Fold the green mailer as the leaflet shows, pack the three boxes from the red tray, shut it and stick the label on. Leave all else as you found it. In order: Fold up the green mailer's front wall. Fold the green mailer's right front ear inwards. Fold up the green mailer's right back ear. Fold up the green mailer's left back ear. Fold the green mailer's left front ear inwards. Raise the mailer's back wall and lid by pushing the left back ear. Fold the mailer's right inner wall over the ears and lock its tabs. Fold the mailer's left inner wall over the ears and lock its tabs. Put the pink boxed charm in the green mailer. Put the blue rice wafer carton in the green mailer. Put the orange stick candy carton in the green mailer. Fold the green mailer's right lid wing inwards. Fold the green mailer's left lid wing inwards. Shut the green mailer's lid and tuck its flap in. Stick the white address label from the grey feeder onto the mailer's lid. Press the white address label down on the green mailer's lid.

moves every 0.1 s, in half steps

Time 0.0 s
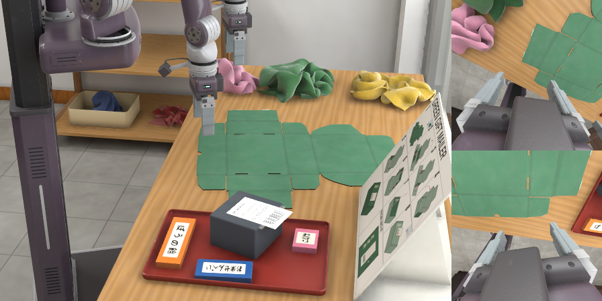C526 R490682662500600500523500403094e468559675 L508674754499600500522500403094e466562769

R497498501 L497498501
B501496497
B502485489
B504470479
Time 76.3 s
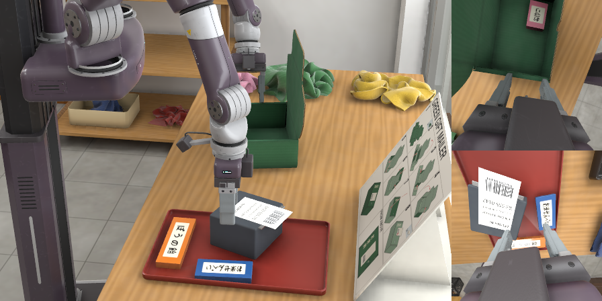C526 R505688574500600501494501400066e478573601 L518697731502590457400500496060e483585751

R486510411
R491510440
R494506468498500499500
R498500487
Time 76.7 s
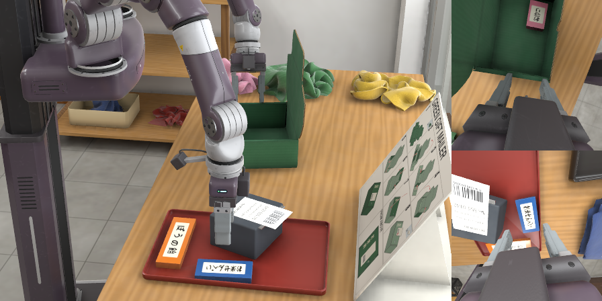C526 R503690559500600501493501400066e476579594 L518697731502590457400500496060e483585751

R500498494
hold
hold
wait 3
R501498504
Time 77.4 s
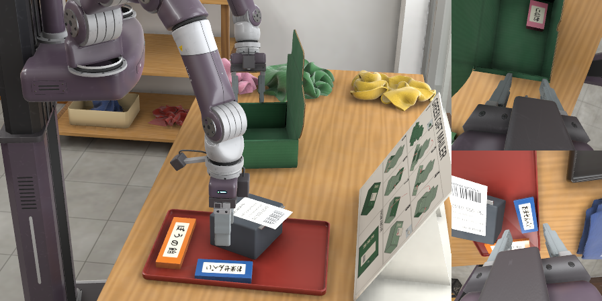C526 R503690558500600500493500400066e475580593 L518697731502590457400500496060e483585751

hold
hold
hold
R499526502
R500554500
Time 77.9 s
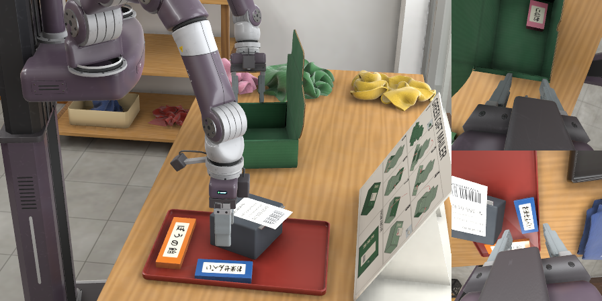C526 R503692559500600500493500400066e476581593 L518697731502590457400500496060e483585751

R501564498
R500562500
R499562502
R499558502498500499497
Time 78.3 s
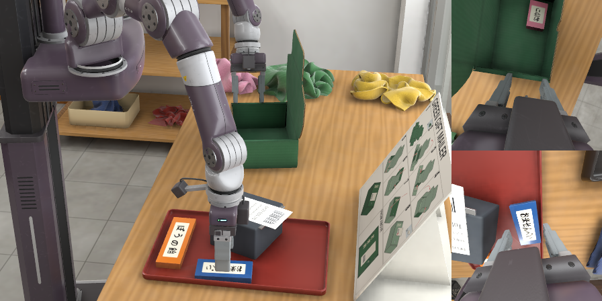C526 R503706558500600501493501400066e478593590 L518697731502590457400500496060e483585751

R499538502
R499516502498500499497
R499504502
hold
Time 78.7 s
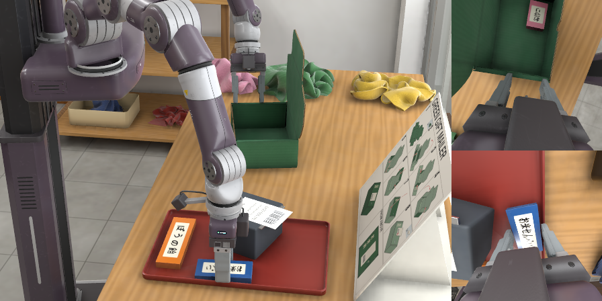C526 R503712558500600500493500400060e479597589 L518697731502590457400500496060e483585751

hold
R499500502502500501497
hold
R499500502500500500497
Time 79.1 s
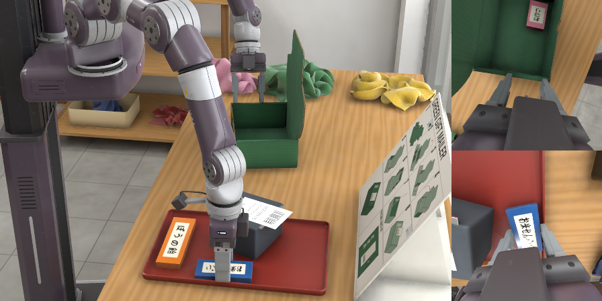C526 R503712558500600500493500400057e479597589 L518697731502590457400500496060e483585751

hold
R499502502500500500497
hold
hold
R499452502
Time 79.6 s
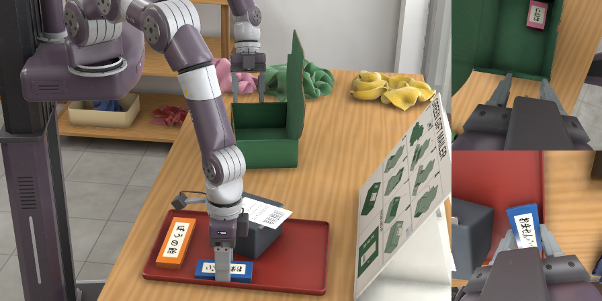C526 R503711558500600500493500400054e479597589 L518697731502590457400500496060e483585751

R501402504
R502382507
R502392518502498501500
R507424547502486501500
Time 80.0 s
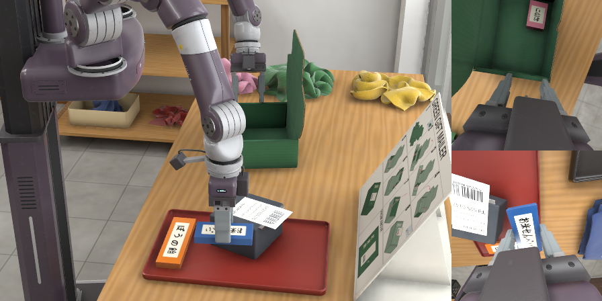C526 R503690560501600500493500400054e475579594 L518697731502590457400500496060e483585751

R511458580501472503500
R513482604501464503500
R513494616500460500500
R514500621500458500500
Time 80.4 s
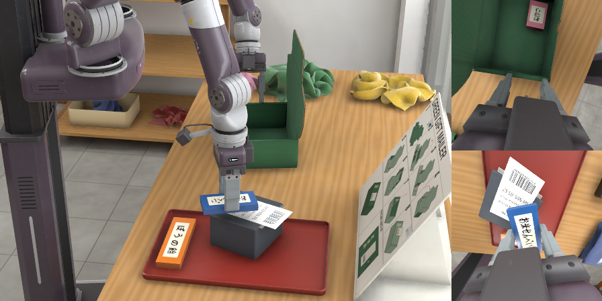C526 R506685583500600499521499402054e478569606 L518697731502590457400500496060e483585751

R514500621502458501500
R514500621502458501500
R513502623502458501500
R515502623502460501500
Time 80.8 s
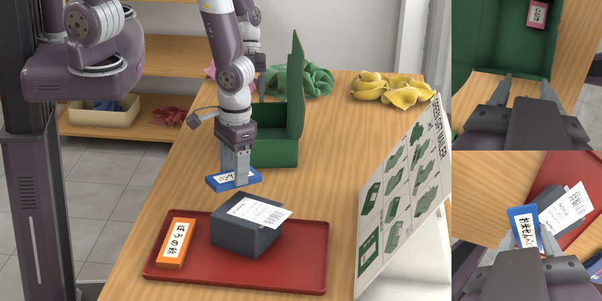C526 R508686609500600499550499413054e483566620 L518697731502590457400500496060e483585751

R515500622502460501500
R514500621503458499500
R514502621503458499500
R515502622502458501500
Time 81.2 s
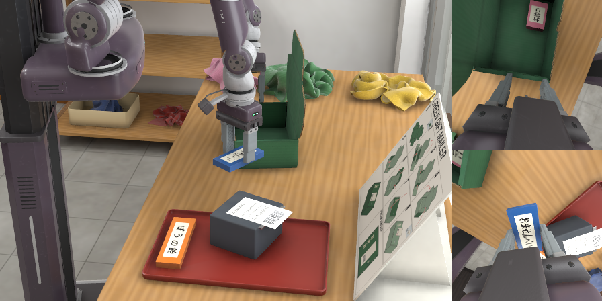C526 R511687634500600499574499432054e487564637 L518697731502590457400500496060e483585751

R514502621502460501500
R514502621502458501500
R514502621502458501500
R514502621503460499500
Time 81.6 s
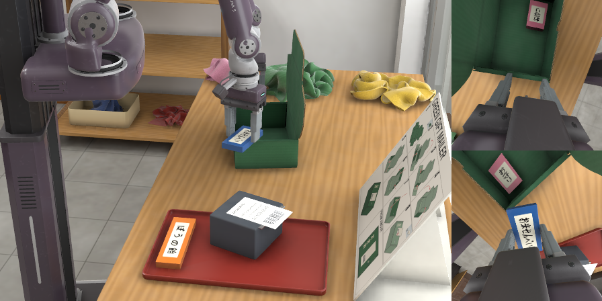C526 R514687660500600499591500458054e488565654 L518697731502590457400500496060e483585751

R514502619503460499500
R515500622502458501500
R514502621504458501500
R514502619504458501500
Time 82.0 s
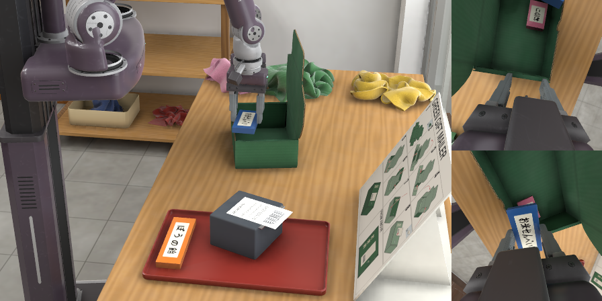C526 R516688686500600499599500487054e488568671 L518697731502590457400500496060e483585751

R515504617503462499500
R513508610503472499500
R510510594502486501500
R508508564502494501500
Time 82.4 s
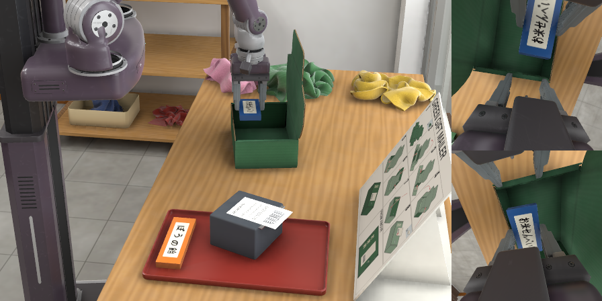C526 R518690707500600499600500504054e487575684 L518697731502590456400500496060e483585751

R505504535
R503500516
R502500507
hold
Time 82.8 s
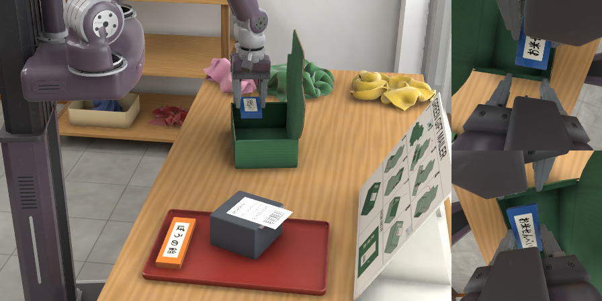C526 R519690710500600500600500504054e486577687 L518697731502590456400500496060e483585751

hold
R500498500
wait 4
R499500497
hold
hold
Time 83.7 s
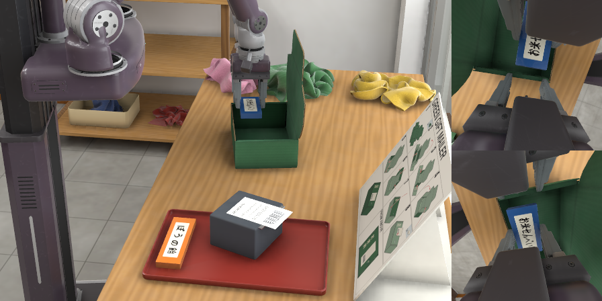C526 R519690710500600500600500504054e486577687 L518697731502590456400500496060e483585751

hold
R501536498501500511500
R503574497499500521500
R503590497499500516500
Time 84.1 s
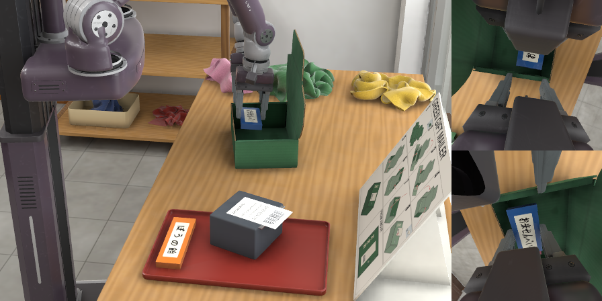C526 R519700710490600499599510504054e491585688 L518697731502590456400500496060e483585751

R501586498
R498560499
R498530499503500499506
R500510500
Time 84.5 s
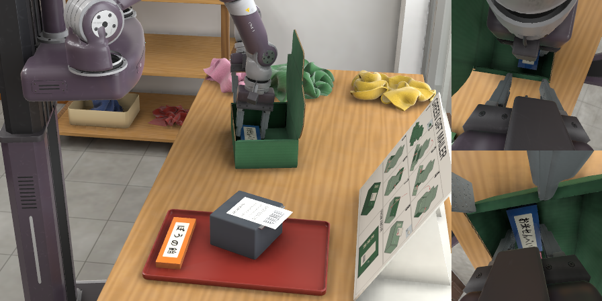C526 R519711710489599499599511504054e494596689 L518697731502590456400500496060e483585751

R501502498
hold
hold
R500500500
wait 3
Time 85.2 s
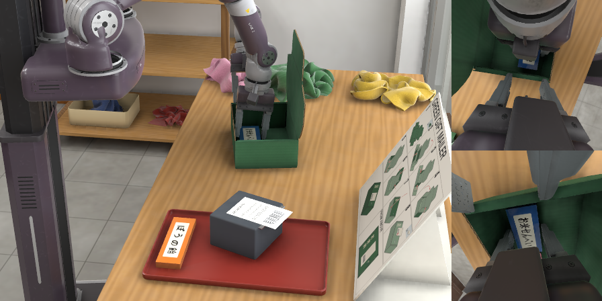C526 R519712710489599500599511504060e494597689 L518697731502590456400500496060e483585751

R503448499
R501402496
R493400478
R483422456498502499500
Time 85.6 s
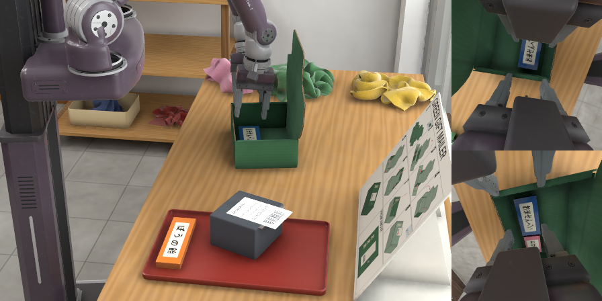C526 R518695707490600500599510504060e491583686 L518697731502590456400500496060e483585751

R473454423498504499500
R465480397498504499500
R461494385499506497500
R459496385499506497500
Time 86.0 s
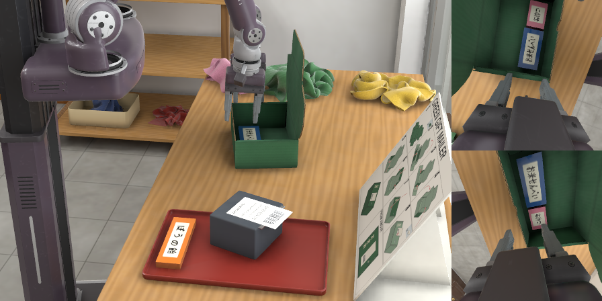C526 R511690686493600500600507500060e488572675 L518697731502590456400500496060e483585751

R459496385498506499500
R459496385498506499500
R460496383499506497500
R460496383499504497500
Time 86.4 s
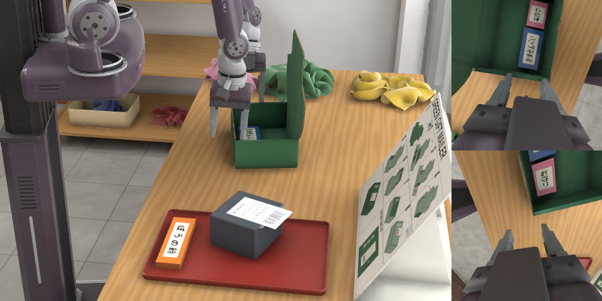C526 R503689661494600501600506496060e487566659 L518697731502590456400500496060e483585751

R459496385499504497500
R459496385497506497500
R459496386496506499500
R459496386498506499500
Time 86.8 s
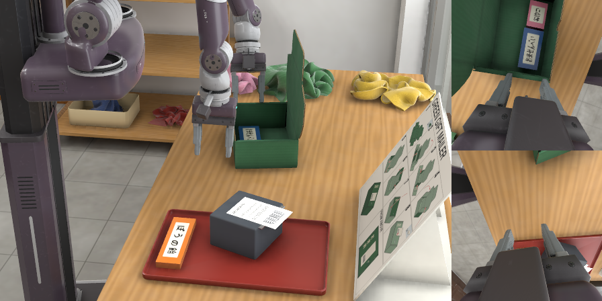C526 R495689636496600501600504492060e484564640 L518697731502590457400500496060e483585751

R461496385499506497500
R461496385497506497500
R463494386497506497500
R463496386499506497500
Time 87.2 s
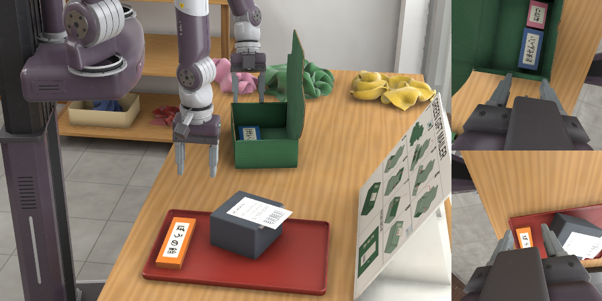C526 R487688611499600501599501488060e478563620 L518697731502590457400500496060e483585751

R464506388498504499500
R465518393498504499500
R468534407
R475546426
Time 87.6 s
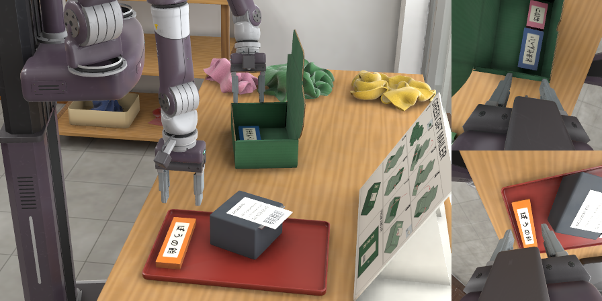C526 R480694590500600501599500485060e470567603 L518697731502590457400500496060e483585751

R482538454
R490522473
R496508488
R499502496
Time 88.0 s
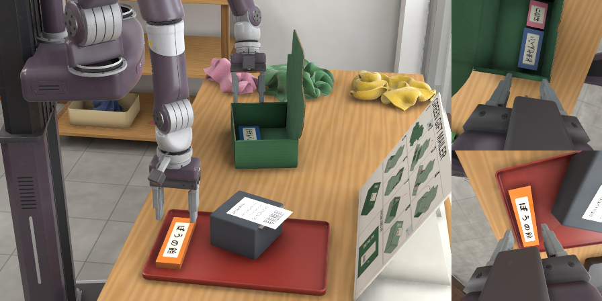C526 R478698584500600501599500486060e469573597 L518697731502590457400500496060e483585751

R500500500
hold
hold
hold
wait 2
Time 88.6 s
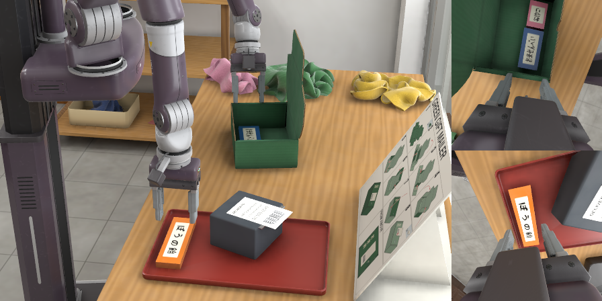C526 R478698584500600500599500485060e469573597 L518697731502590457400500496060e483585751

R501498503
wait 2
R499524502
R497550501498502499500
R498560499
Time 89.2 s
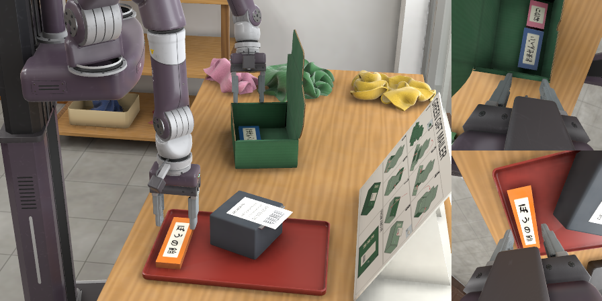C526 R478702584500600500599500485060e470578595 L518697731502590457400500496060e483585751

R500554500500500500497e514552477
R499534502500500500496e510534484
R501516503498500499497e502516494
Re503504499
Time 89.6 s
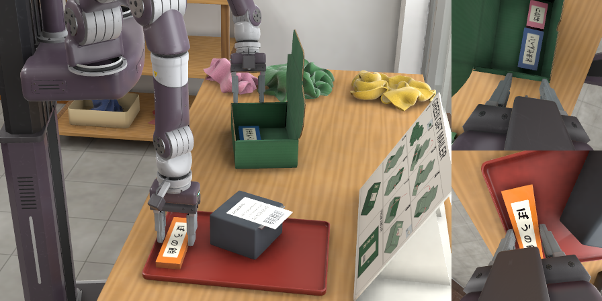C526 R478712584500600500599500485054e472586592 L518697731502590457400500496060e483585751

hold
R499498502500500500500
R499498502500500500497
hold
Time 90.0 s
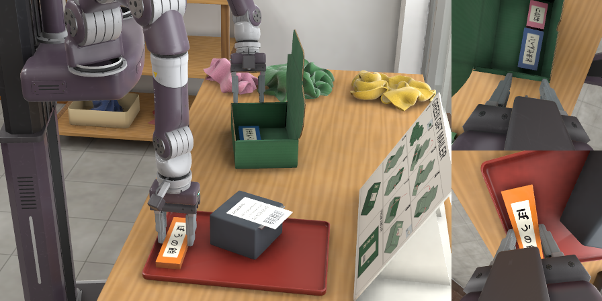C526 R478712584500600500599500485051e472586592 L518697731502590457400500496060e483585751

R501498503500500500497
hold
hold
hold
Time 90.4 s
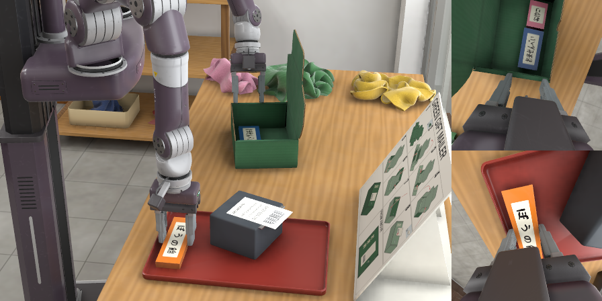C526 R478712584500600500599500485049e472586592 L518697731502590457400500496060e483585751

R500448500
R502398501
R502384507
R507394517
